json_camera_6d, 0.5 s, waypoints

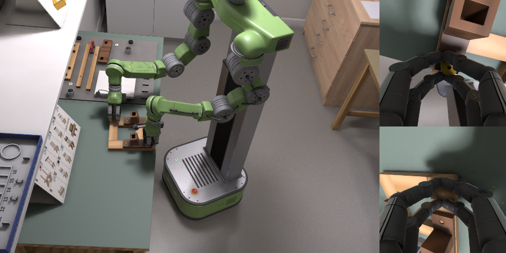R -367 -38 2032, -9 90 42, -4 -43 90, 0, tips 18 -9 145, 18 4 144, -18 6 144, -18 -7 146. L -187 72 1936, -19 64 74, -28 -76 58, 0, tips 20 7 143, 18 -6 143, -18 -3 147, -18 7 147. Base. Camera 1579, 10 -65 -76
{"right": {"position": [-0.367, -0.038, 2.032], "rotation": [-0.995, -0.064, -0.075, -0.041, -0.428, 0.903], "gripper": 0.000, "thumb": [0.018, -0.009, 0.145], "index": [0.018, 0.004, 0.144], "middle": [-0.018, 0.006, 0.144], "ring": [-0.018, -0.007, 0.146]}, "left": {"position": [-0.187, 0.072, 1.936], "rotation": [-0.940, 0.098, -0.327, -0.282, -0.763, 0.582], "gripper": 0.000, "thumb": [0.020, 0.007, 0.143], "index": [0.018, -0.006, 0.143], "middle": [-0.018, -0.003, 0.147], "ring": [-0.018, 0.007, 0.147]}, "base": [0.000, 0.000, 0.000]}

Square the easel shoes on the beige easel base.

{"right": {"position": [-0.367, -0.036, 2.034], "rotation": [-0.995, -0.064, -0.073, -0.039, -0.428, 0.903], "gripper": 0.000, "thumb": [0.018, -0.007, 0.144], "index": [0.018, 0.004, 0.145], "middle": [-0.018, 0.005, 0.145], "ring": [-0.018, -0.005, 0.145]}, "left": {"position": [-0.187, 0.078, 1.935], "rotation": [-0.981, -0.162, -0.105, 0.055, -0.755, 0.653], "gripper": 0.006, "thumb": [0.019, 0.007, 0.147], "index": [0.018, -0.016, 0.146], "middle": [-0.018, -0.004, 0.146], "ring": [-0.018, 0.004, 0.147]}, "base": [0.000, 0.000, 0.000]}
